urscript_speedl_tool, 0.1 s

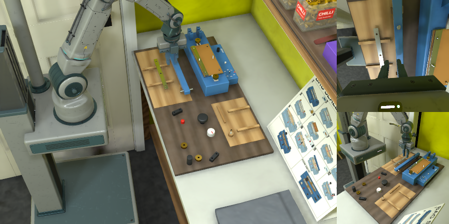R 10 1284 1378, 1 100 0, 96 0 27, 22. Camera 1383, 0 76 65, 100 0 0

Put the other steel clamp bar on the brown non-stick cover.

speedl(in_tool([0.017, -0.138, 0.117, 0.00, 0.00, 0.00]), a=5)
rq_move(205)
